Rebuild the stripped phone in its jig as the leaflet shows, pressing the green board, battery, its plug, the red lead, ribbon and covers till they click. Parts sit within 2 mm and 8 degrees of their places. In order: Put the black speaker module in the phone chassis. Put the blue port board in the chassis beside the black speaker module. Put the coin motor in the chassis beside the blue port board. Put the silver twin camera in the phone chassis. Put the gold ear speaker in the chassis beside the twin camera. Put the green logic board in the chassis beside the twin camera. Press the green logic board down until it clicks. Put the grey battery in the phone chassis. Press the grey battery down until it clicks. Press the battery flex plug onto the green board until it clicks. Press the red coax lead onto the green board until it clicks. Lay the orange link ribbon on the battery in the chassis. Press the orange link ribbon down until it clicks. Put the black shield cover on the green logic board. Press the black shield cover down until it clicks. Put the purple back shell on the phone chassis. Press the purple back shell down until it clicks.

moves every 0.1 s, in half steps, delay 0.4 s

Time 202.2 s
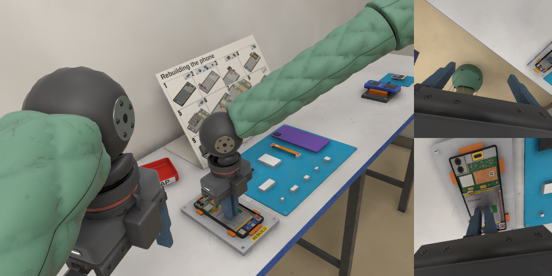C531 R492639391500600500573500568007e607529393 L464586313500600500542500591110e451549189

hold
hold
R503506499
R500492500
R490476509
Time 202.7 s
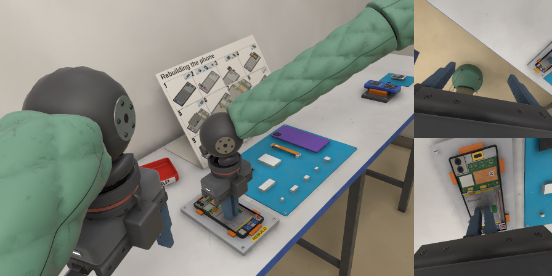C531 R492640391500600500573500568007e607529393 L464586313500600500542500591110e451550189

R480464517
R470468524
R466484529
R469500528
R479506519
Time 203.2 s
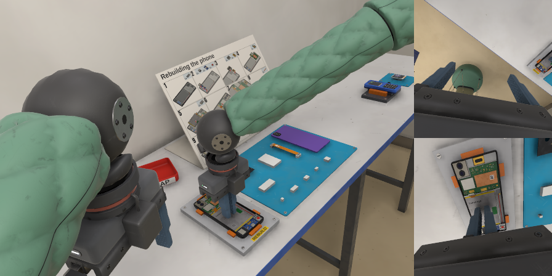C531 R490638393500600500573500568007e607529393 L464586314500600500542500591110e451550189

R486510513
R492512508
R497514501
R500512500
R501510498
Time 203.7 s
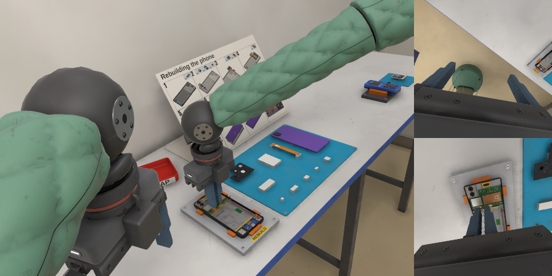C531 R483636400500600500573500568007e601530392 L464586314500600500542500591110e451549189

R501510498
hold
hold
hold
R501492498
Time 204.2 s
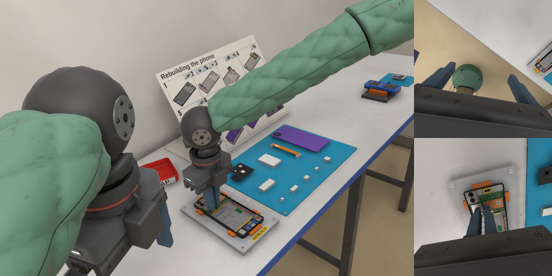C531 R482639400500600500573500568007e599531393 L464586313500600500542500591110e451549189

R504476500
R519464502
R540462502
R557474504
R558490507
R542502513
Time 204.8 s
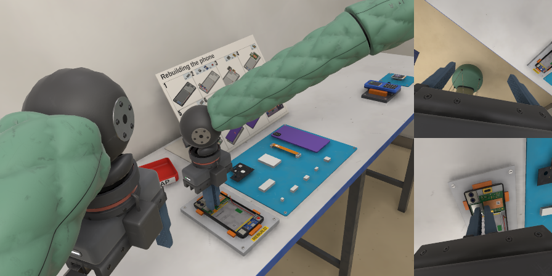C531 R482638401500600500573500568007e599531393 L464586314500600500542500591110e451550189

R521508518
R499510517
R489510515
R486510513
R486510512
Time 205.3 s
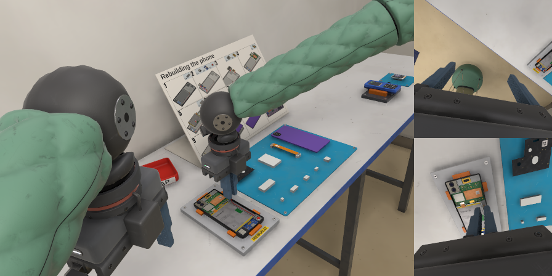C531 R494634403500600500573500568007e612530395 L464586313500600500542500591110e451549189

R492510509
R497512503
R500512500
R501510498
hold
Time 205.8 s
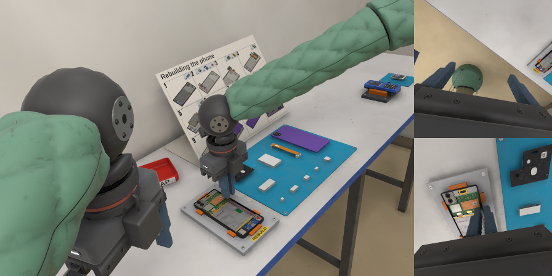C531 R492638408500600500573500568007e609533395 L464586313500600500542500591110e451549189

hold
hold
R503490499
R508474506
R531464529
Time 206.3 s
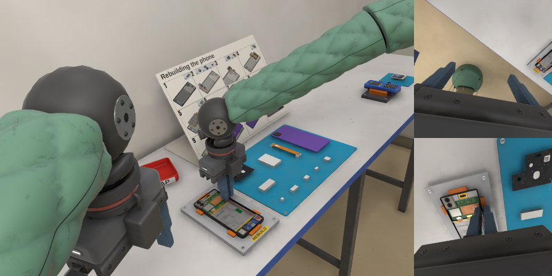C531 R491639408500600500573500568007e608534396 L464586313500600500542500591110e451549189

R560464554502500501514
R585478577
R595488593
R598496598
R596498597
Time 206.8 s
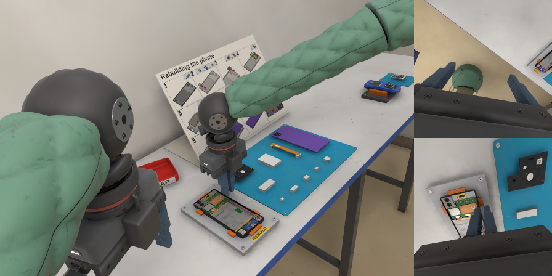C531 R493636411500600500573500568007e611533396 L464586314500600500542500591110e451550189

R594496596
R587496587
R578494577
R568498564
R550504545
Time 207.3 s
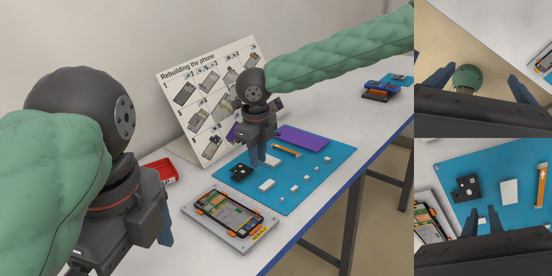C531 R516634435499600500573500568021e634541401 L464586314500600500542500591110e451549189

R536514533
R517516516
R509514504
R503508497
hold
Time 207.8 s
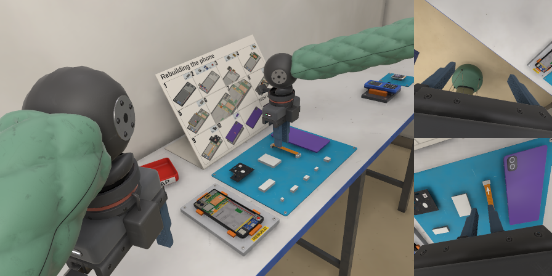C531 R535635453500600500573500568021e649551403 L464586313500600500542500591110e451550188

hold
hold
R501504498
R501510498
R501512498
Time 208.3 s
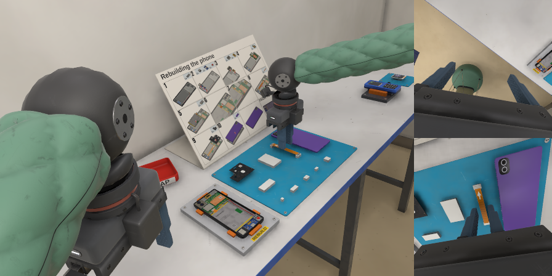C531 R537638456500600500573500568021e650553403 L464586314500600500542500591110e451550189

R502508496
R502504496
hold
hold
R503494497500500500488
hold
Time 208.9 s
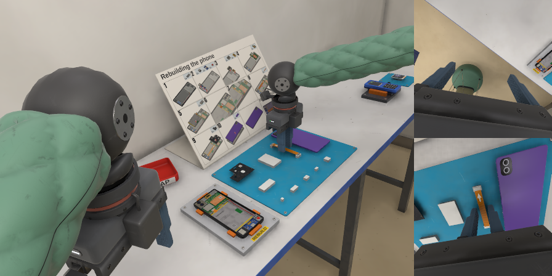C531 R537641456500600500573500568021e649553403 L464586314500600500542500591110e451550189

hold
hold
hold
hold
R502480496
R498464490
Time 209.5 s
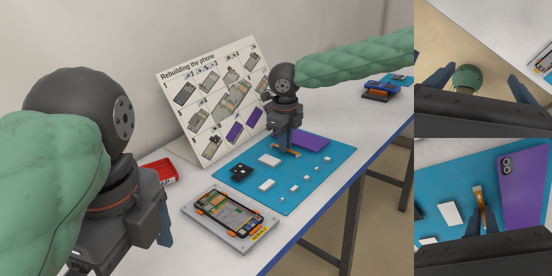C531 R537642456500600500573500568011e649553403 L464586314500600500542500591110e451550189

R480458465
R461466438
R442480410e442458493
R430490394
R427496386
R428496389
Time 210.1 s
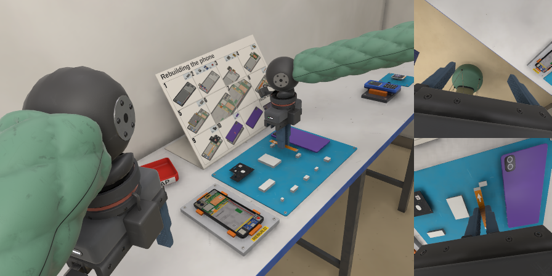C531 R534636452500600500573500568011e649551403 L464586314500600500542500591110e451550188

R429496390
R427494386
R432496393
R436496399
R445496414
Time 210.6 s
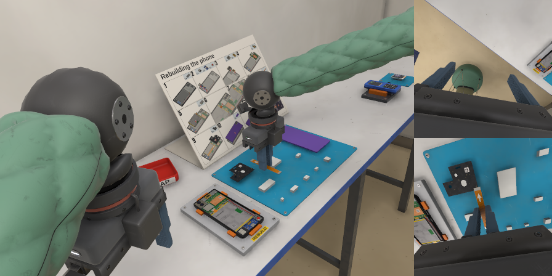C531 R516635425500600501573499568011e636540400 L464586314500600500542500591110e451550189

R451496425
R463500443
R474504459
R487510475
R497510488
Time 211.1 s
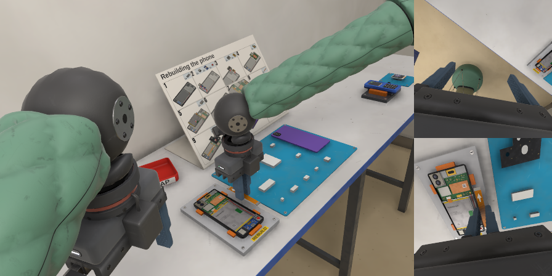C531 R499635401500600501573499568011e618531396 L464586313500600500542500591110e451550189

R500506496
hold
hold
hold
R501498498
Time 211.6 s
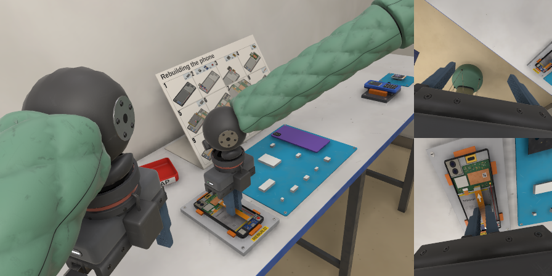C531 R494638393500600500573500568011e611529394 L464586314500600500542500591110e451549189

R501500498
R501504498
R502504496
hold
hold
hold
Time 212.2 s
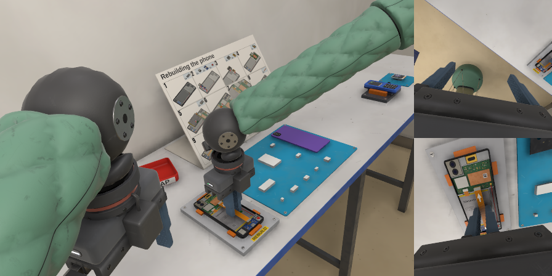C531 R494638393500600500573500568011e610529394 L464586313500600500542500591110e451549189

R501496498500500500504
hold
hold
hold
hold
hold
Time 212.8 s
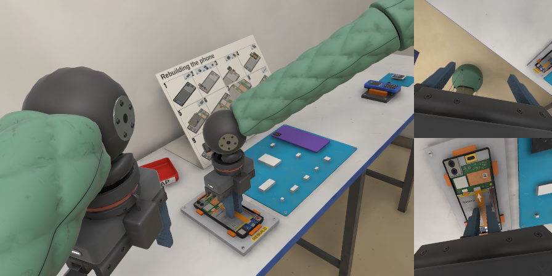C531 R494639393500600500573500568015e610530394 L464586313500600500542500591110e451549189

R502490496
R501486498
R501488498
R501492498
R501494498500500500491
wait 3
